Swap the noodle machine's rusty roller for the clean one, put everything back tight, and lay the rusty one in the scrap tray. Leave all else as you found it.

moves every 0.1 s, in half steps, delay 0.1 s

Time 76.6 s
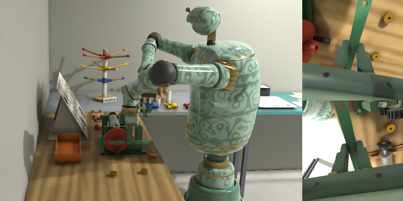C514 R498645760500600500401500487017e507560825 L482652661500600500517500401017e511564604

R503604500 L504582475
R502590499 L504566489
R501570502 L503548498
R501546502 L500530500
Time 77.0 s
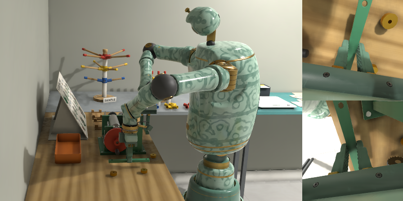C514 R499667760500600501402501482017e503573821 L484669656500600500517500401017e512575602

R500526500 L500518500
R499514498 L502510499e496502505
R502508499498500501515 L501508502500500500515
hold
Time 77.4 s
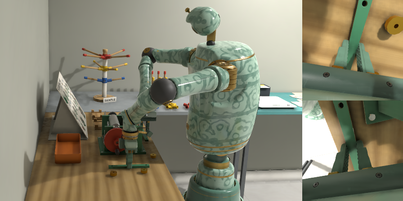C514 R499675760500600500402500483017e502578819 L484675656500600500517500401017e512578603

R501502502
hold
hold
hold
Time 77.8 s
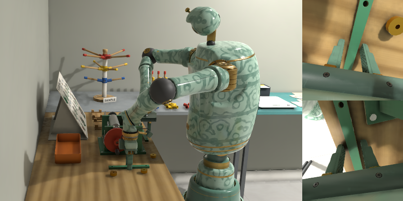C514 R499675760500600500402500483032e502579820 L484675656500600500517500401032e511578604

L502472499
L502444499
L501420502
L501408504500504500518
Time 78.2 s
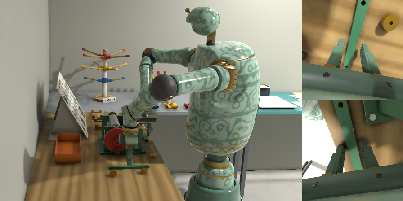C514 R499675760500600500402500483032e502579820 L484667656500600500517500401032e512575602

L501406524500520500500
L500414547500540500500
L498424571499558498500
L497434587499572498500
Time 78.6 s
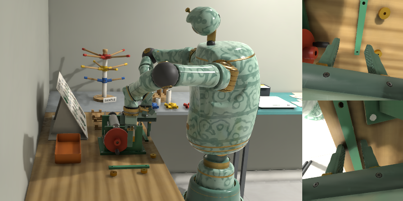C514 R499675760500600500402500483032e502579820 L483648663499600500497500400050e513564602

L497446597500580500500
L498452601500584500500
L497456604500584500500
L497460607500586500500
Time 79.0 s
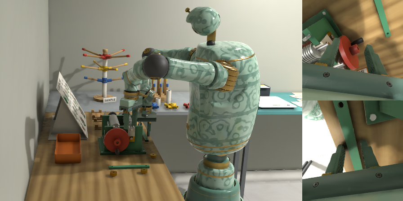C514 R499675760500600500402500483032e502579820 L482637683500600500441500419050e505559616

L497464607500586500500
L496468600500582500500
L499474580501566502500
L500482557501548502500
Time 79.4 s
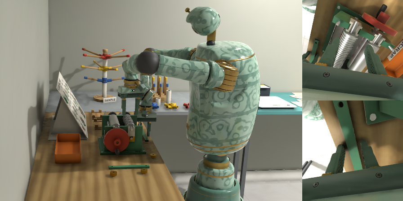C514 R499675760500600500402500483032e502579820 L481630705501600500406500467050e498559634

L500490530501526502500
hold
hold
hold
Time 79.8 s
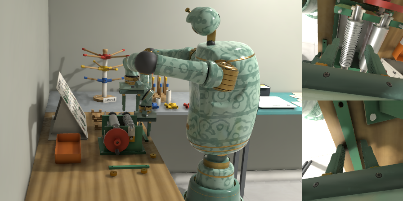C514 R499675760500600500402500483032e502579820 L481628710500600500401500483050e496560641

L502500499500500500500
L501502502
L499518516
L495536534
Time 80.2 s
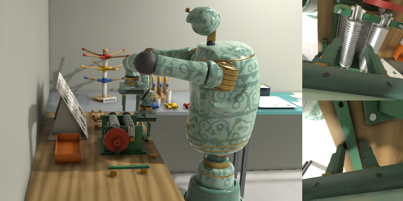C514 R499675760500600500402500483032e502579820 L481629711500600500401500483050e496560641

L493550548
L494558552
L496556535
L499550516
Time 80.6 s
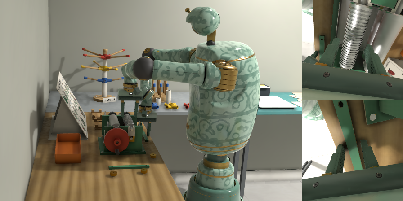C514 R499675760500600500402500483032e502579820 L480640720500600500401500484050e495567650

L500540503
L500532500
L500518500
L502506499
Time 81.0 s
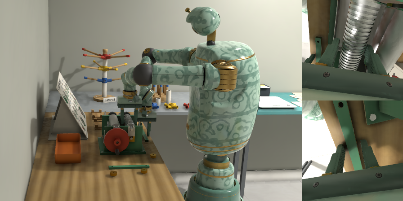C514 R499675760500600500402500483032e502579820 L479648721500600500401500483050e495574653

hold
hold
L500498500
L500498500500500500477
hold
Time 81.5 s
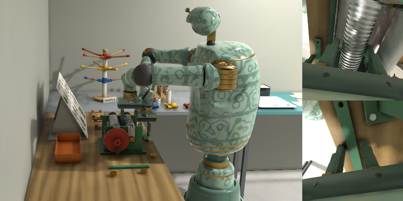C514 R499675760500600500402500483032e502579820 L479648721500600500401500483050e495574653

hold
hold
hold
hold
